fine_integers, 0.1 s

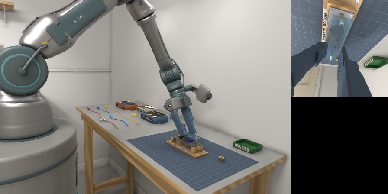R 606 -89 74, 15 -45 -88, 99 4 15, 28. Base. Camera 35 -644 344, 52 84 -17, 85 -52 4
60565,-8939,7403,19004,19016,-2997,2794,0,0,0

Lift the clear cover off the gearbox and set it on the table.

60573,-8912,8085,19021,19004,-2996,20,0,-6,0
